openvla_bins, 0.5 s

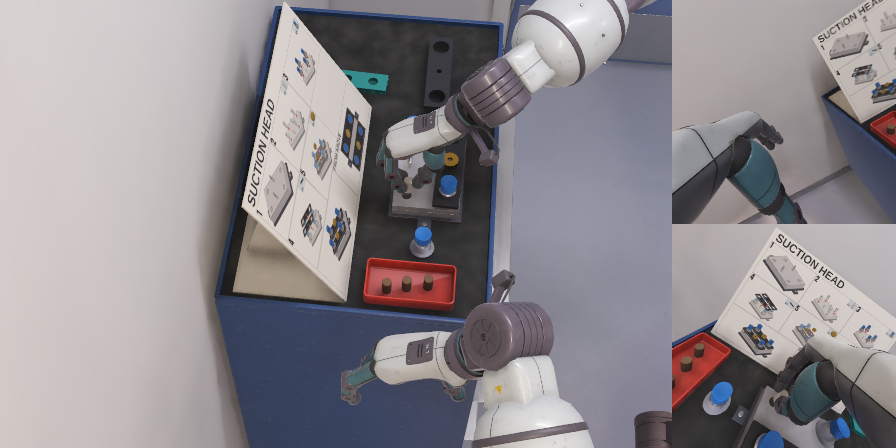R 126 -77 1777, -1 54 84, -99 -11 6, 5, tips 22 45 153, 34 70 155, 9 71 154. L 98 230 1457, 2 55 84, 100 6 -6, 119, tips 22 14 152, 30 -130 154, 6 -130 154. Base. Camera 2489, -2 -55 -84

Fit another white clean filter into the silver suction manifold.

127 132 132 128 128 128 0 128 128 128 128 128 128 128 128 128 128 128 128 128 128 128 255 128 128 128 128 128 128 128 128 128 128 128 128
